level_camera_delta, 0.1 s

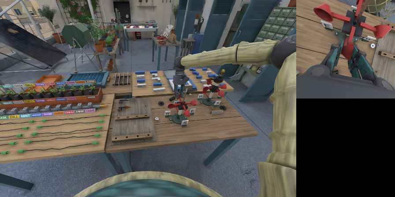R 230 513 615, 5 90 -43, -99 0 -12, 25. Base. Camera 677, 0 66 75, 100 0 0

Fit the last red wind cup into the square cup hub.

R500500500500500500515 B500500500
